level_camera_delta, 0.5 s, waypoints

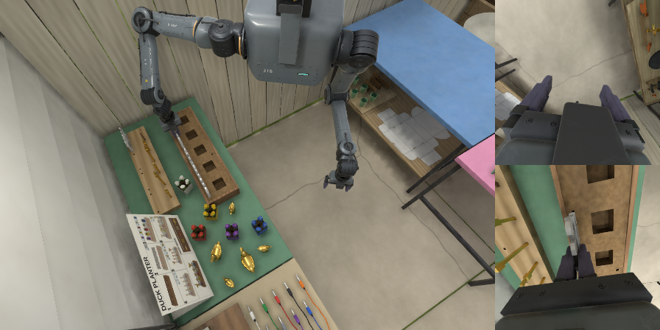R -437 1167 803, 0 100 1, 87 0 49, 11. L 357 1278 533, 0 100 0, -98 0 19, 94. Base. Camera 2117, -5 89 46, 100 6 0

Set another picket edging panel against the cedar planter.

R511510483499501500489 L500500500 B500500500
